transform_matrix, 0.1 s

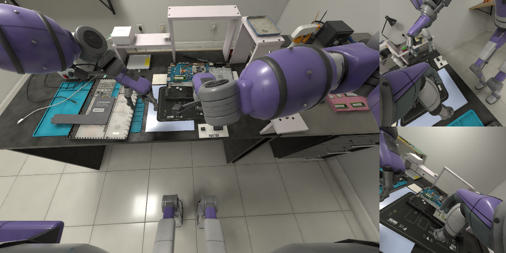R 458 -30 151, 25 3 -97, 97 6 25, 52, tips 15 13 124, 24 80 125, 6 80 126, -10 40 66. L 445 171 109, -22 5 -97, 6 100 3, 47, tips 15 -4 123, 15 -89 124, 7 -43 74, -10 -40 66. Base. Head 0 63. Camera 165 0 501, 45 0 -89, 0 -100 0
right matrix: -0.061 0.967 0.247 0.458 0.998 0.056 0.027 -0.030 0.012 0.249 -0.969 0.151; gripper: 0.052; thumb: 0.015 0.013 0.124; index: 0.024 0.080 0.125; middle: 0.006 0.080 0.126; ring: -0.010 0.040 0.066
left matrix: -0.973 0.060 -0.224 0.445 0.051 0.998 0.045 0.171 0.226 0.033 -0.974 0.109; gripper: 0.047; thumb: 0.015 -0.004 0.123; index: 0.015 -0.089 0.124; middle: 0.007 -0.043 0.074; ring: -0.010 -0.040 0.066
base: 0.000 0.000 0.000
head: -0.001 1.099

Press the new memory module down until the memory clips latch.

done
